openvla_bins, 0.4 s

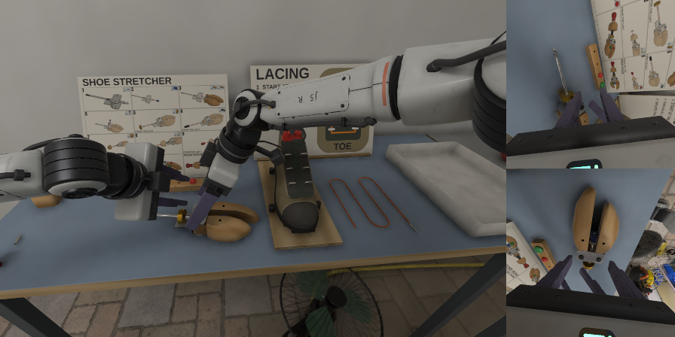R -122 86 507, -49 70 52, -5 58 -82, 88. L -167 52 528, 19 20 96, 4 -98 20, 45. Base. Head 4 36. Camera 426, 0 -81 -58

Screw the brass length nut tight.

127 146 142 128 129 129 176 128 128 128 128 128 128 89 128 128 128 128 128
